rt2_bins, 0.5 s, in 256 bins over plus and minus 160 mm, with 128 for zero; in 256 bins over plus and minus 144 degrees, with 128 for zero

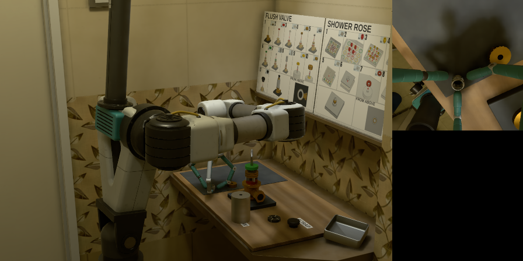R 422 201 -2, 0 0 -100, 36 -93 0, 36, tips 0 -24 167, 21 12 167, -21 12 168. Camera -503 -1278 727, 49 83 -27, 86 -51 -2

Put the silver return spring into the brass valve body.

0 128 128 128 128 128 128 227 128 136 128 122 125 128 134 125 128
